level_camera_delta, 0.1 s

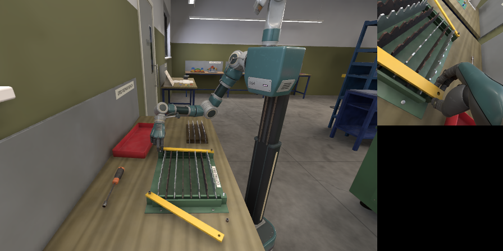R -149 491 858, -7 100 1, 3 1 -100, 18, tips 15 30 124, 24 64 125, 7 64 125, -10 40 59, -21 40 53. Base. Camera 553, 1 38 93, 100 -2 0

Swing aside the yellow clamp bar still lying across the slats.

R501494523499509501485t503529488i498485495m499485493r500501498l500500499
